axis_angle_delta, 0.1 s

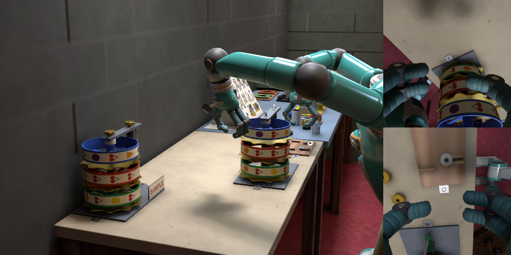R 387 -195 115, -1 1 -100, -100 3 1, 35, tips 0 -27 130, 12 25 130, -12 25 130. L 506 329 204, -14 -22 -96, 84 -55 1, 41, tips 0 29 130, 12 -28 131, -12 -28 131. Base. Camera 82 1750 597, 35 -90 -24, -93 -36 -1

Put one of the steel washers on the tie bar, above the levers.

right position: -0.2 -3.0 -4.3; rotation: -0.52 -0.29 -0.80 0.7; gripper: 3.6; thumb: 0.0 0.0 -0.1; index: 0.0 0.0 0.0; middle: 0.0 0.0 0.0
left position: 0.0 0.0 0.0; gripper: 4.1; thumb: 0.0 0.0 0.0; index: 0.0 0.0 0.0; middle: 0.0 -0.1 0.0
base: 0.0 0.0 0.0
